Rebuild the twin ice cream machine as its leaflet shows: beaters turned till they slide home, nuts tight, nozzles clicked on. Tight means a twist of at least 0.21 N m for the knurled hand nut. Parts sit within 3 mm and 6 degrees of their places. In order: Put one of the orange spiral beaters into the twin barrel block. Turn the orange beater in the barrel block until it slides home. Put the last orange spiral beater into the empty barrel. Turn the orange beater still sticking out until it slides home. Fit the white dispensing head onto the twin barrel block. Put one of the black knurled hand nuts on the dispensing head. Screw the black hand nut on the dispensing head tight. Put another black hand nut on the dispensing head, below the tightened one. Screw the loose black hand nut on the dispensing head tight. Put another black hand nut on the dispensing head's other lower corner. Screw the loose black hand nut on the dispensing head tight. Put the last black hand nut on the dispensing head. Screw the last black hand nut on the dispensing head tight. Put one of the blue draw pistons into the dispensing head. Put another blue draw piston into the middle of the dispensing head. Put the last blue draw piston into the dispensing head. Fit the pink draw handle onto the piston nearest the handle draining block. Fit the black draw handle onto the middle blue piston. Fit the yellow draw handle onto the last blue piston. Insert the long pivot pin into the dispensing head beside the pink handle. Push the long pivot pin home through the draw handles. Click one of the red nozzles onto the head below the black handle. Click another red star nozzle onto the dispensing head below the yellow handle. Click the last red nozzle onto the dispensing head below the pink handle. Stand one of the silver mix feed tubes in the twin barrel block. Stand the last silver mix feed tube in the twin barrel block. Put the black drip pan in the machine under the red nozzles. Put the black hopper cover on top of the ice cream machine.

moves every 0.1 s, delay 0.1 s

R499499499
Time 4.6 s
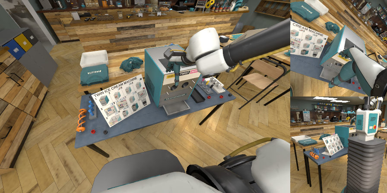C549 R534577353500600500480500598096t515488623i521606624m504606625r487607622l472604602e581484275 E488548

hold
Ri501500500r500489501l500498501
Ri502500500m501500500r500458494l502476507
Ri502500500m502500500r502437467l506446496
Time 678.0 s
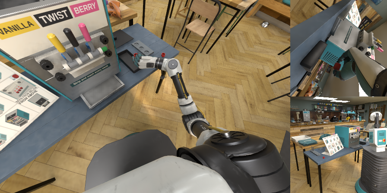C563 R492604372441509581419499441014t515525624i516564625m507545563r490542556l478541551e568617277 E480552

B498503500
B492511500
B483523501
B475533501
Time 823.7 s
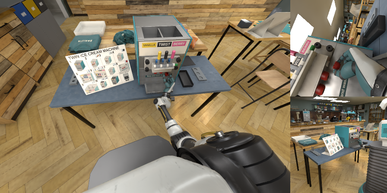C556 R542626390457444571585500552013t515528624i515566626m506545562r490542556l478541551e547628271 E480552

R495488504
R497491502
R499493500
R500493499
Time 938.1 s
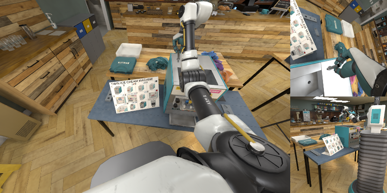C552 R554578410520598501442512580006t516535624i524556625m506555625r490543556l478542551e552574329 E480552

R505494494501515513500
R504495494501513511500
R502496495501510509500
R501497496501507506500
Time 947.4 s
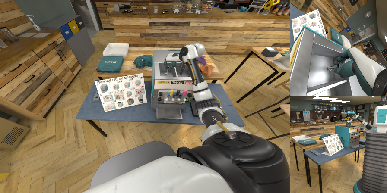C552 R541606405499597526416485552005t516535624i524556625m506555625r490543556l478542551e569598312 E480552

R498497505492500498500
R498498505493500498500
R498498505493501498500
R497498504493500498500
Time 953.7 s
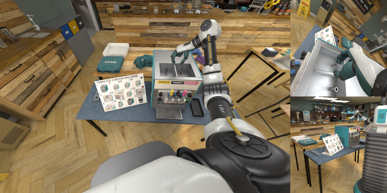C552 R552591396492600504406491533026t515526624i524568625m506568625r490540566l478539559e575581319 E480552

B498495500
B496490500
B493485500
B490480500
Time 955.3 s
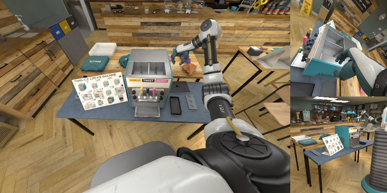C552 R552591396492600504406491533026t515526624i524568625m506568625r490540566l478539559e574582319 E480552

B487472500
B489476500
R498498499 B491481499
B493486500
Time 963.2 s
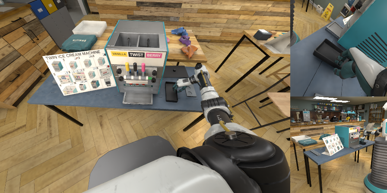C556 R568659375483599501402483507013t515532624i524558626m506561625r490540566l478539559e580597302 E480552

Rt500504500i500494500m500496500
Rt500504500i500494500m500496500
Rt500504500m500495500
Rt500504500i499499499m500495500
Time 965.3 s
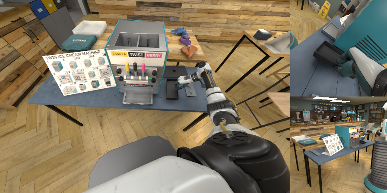C556 R569650377483598504403482517000t514539623i523551626m502551624r490542557l478542551e588596296 E480552

R503493506501517503500
R503494506501517502500
R503495505501517502500
R503495505501517502500
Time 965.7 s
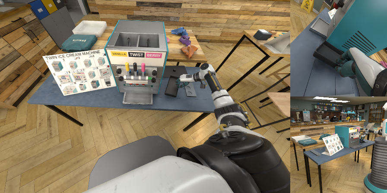C556 R570648380481598509410480538000t514539623i523551626m502551624r490542556l478542551e595595290 E480552

R503495505501517502500
R502495505502517501500
R501495504502517501500t503528487i496482492m503488493r500501500
R501495503501517501500
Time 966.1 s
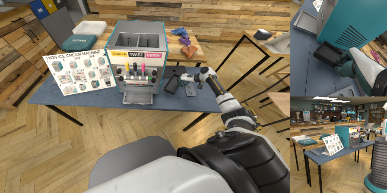C556 R571647382482597514422477558000t514539623i523551626m502552624r490542556l478542551e600593284 E480552

R500495502501517501500i496482491m501488493
R500496501501517501500i496483492m496491495
R499497500501517501500
R498497499501516501500t504528487m498488494
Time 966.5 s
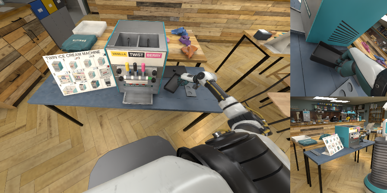C556 R572646384485597519438476575000t513539623i524549625m506554625r490543556l478542551e603593278 E480552

R496497498501516501500i495485493m500485492
R496497497501517500500
R495498496501517500500
R495498495501517500500
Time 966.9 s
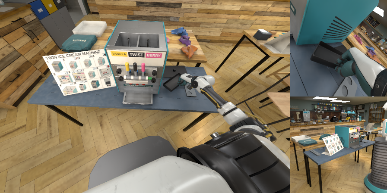C556 R571646384489597523457475586000t512539624i523550626m501552625r490543556l478542551e602596273 E480552

R494498493500517500500
R494498491500517500500t506528487i496483492m504486492
R493498488501517500500
R492498480501517500500
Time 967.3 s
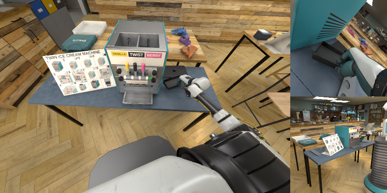C556 R570646381494597525478475594000t512539624i522550626m502552625r490543556l478542551e599603268 E480552

R490498471500517500500
R488497460500514500500
R487497452500511500500
R486497448500507500500
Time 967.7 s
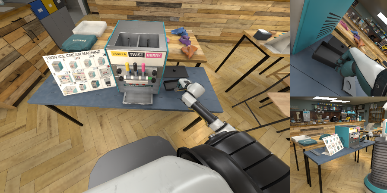C556 R566645368500597526498474597000t512539624i522550626m503552625r490543556l478542551e600604257 E480552

R485497448500504500500
R483497448500502499500
R483496450
R485496459
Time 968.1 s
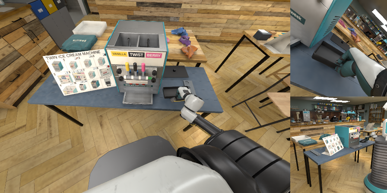C556 R560645348502596526504474596000t512539624i522550626m503552625r490543556l478542551e604601243 E480552

R489497470
R493498484
hold
R498499500500500500500
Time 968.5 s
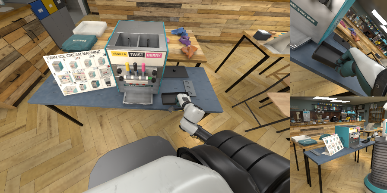C556 R557644338502596526504474596000t512539624i522550626m503552625r490543556l478542551e603600237 E480552

hold
hold
B500503501
B500513504
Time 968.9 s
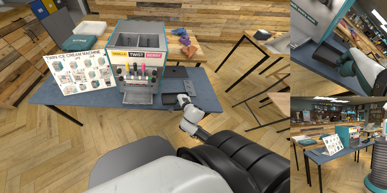C556 R557644337502597526504474596000t512539624i522550626m503552625r490543556l478542551e603600236 E480552

B501528509
B501541513
B501551516
B501558518
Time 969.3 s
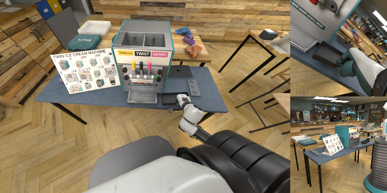C556 R556643337502597526504474596000t512539624i522550626m503552625r490543556l478542551e598601235 E480552

B501561519
B501559518
B501553517
B501544514
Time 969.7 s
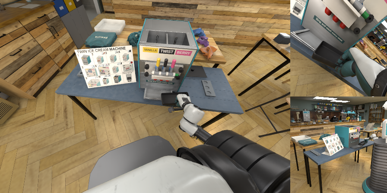C556 R557643338502596526504474596000t512539624i522550626m503552625r490543556l478542551e602600237 E480552

B501533511
B500519506
hold
hold
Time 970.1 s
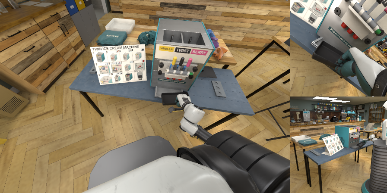C556 R558644338502597526504474596000t512539624i522550626m503552625r490543556l478542551e605600237 E480552

hold
hold
hold
hold
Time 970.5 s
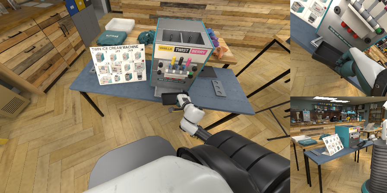C556 R557644337502597526504474596000t512539624i522550626m503552625r490543556l478542551e603600236 E480552

hold
hold
Rt507528487m502487492
hold
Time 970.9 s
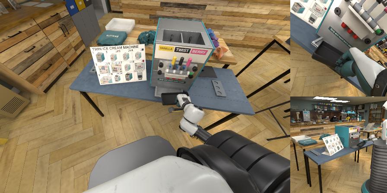C556 R557644338502597526504474596000t512539624i522550626m503552625r490543556l478542551e603600237 E480552

hold
R496500504500501500500
R492501510500502500500
R488503516500504500500
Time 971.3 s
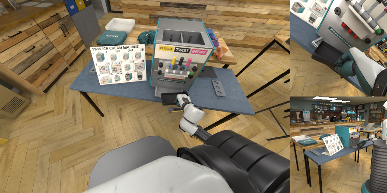C556 R556644339502597526505474596000t513539624i522550626m505552625r490543556l478542551e598606236 E480552

R485504520500505500500
R483505522500506500500
R483505521500505500500
R486504517500504500500
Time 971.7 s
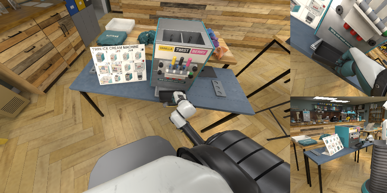C556 R551646346503597525512474596000t513539624i522550626m505552625r490543556l478542551e575623239 E480552

R490502513501503500500
R495500507
R497499502
hold
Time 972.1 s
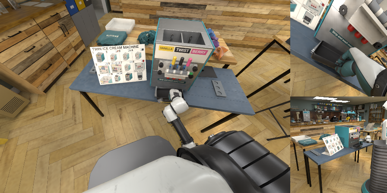C556 R548648351504597526515474595000t513539624i522550626m505552625r490543556l478542551e568626241 E480552

hold
hold
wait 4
R499499501
hold
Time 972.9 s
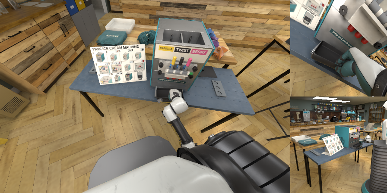C556 R548648351504597526515474595000t513539624i522550626m505552625r490543556l478542551e568626241 E480552

hold
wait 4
R500500504500502500500
R501501510501504501500
R501504518502506501500t508528487i497483492
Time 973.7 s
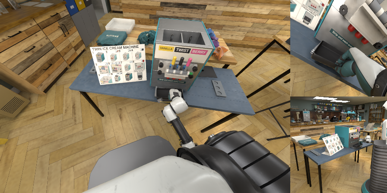C556 R548648352504597526516474595000t513539624i522550626m505552625r490543556l478542551e566627243 E480552

R502505522503506501500
R502505520502505501500
R502504515502504501500
R501503509
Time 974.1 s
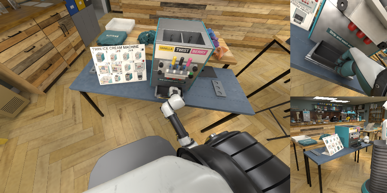C556 R549651360504596528524472593000t514539624i524550625m505552625r490543556l478542551e563628249 E480552

R500501505
R499499502
hold
hold
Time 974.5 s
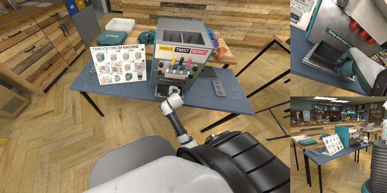C556 R549652362505596528525471592000t514539624i524550625m505552625r490543556l478542551e563628250 E480552

hold
R500500500
R500501500
R499503500
R499504500
R499505500
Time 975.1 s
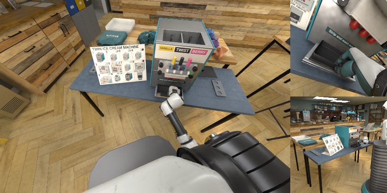C556 R549653362504596529525471592000t514539624i524550625m505552625r490543556l478542551e563628250 E480552

R499505500
R499507500
R499498500
hold
